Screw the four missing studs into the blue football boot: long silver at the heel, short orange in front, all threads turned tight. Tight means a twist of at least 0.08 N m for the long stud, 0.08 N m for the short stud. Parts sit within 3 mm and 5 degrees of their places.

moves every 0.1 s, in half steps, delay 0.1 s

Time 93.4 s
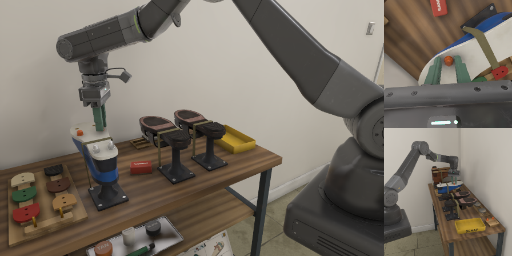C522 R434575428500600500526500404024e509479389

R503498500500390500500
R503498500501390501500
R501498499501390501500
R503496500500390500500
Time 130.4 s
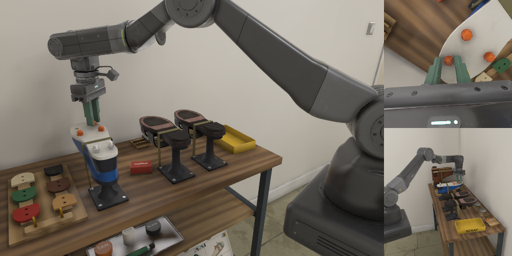C522 R424574438500600500502500400024e503491395

R503498500500390500500
R503498500500390500500
R503498500500390500500
R501498499499390501500
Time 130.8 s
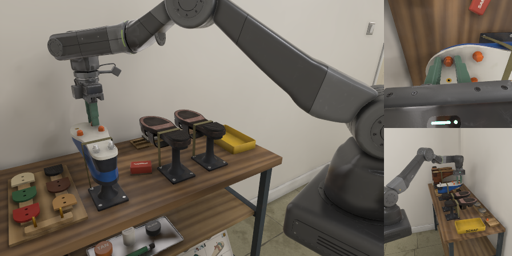C522 R424575438501600500576500434024e502491394

R501496499499390501500
R503496500501392501500
R503498500501392501500
R503498500500400500500
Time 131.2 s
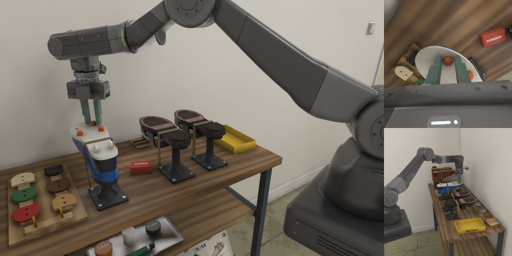C522 R424574438500600500599500511024e503491394

R503498500500416500500
R503498500500450500500
hold
hold
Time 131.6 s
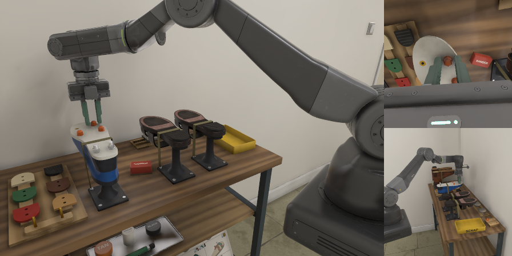C522 R424574438500600500587500550024e502491394

R503498500500500500484
hold
hold
hold
hold
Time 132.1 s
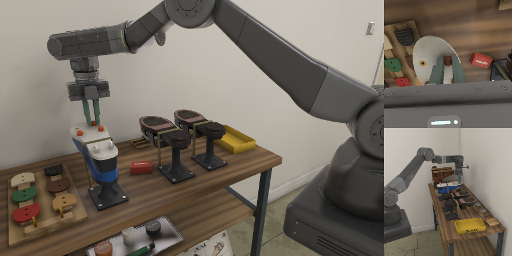C522 R424575438501600500587499550014e502491394

hold
hold
R504498502500500500504
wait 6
R504498502500536500500
R504498502500574500500
